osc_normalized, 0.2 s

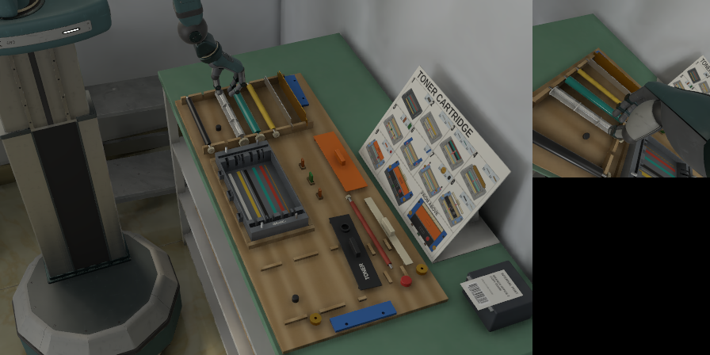R 88 479 153, -1 -16 -99, 9 98 -16, 16, tips 15 31 125, 24 62 126, 7 62 126. Base. Camera 1597 23 1386, -66 25 -71, 36 93 0

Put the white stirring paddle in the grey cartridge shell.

[-0.197, 0.087, -0.005, -0.034, 0.003, 0.100, 0.66, 0.000, 0.000, 0.000, 0.000, 0.000, 0.000, 0.000, 0.000, 0.000, 0.000, 0.000, 0.000]
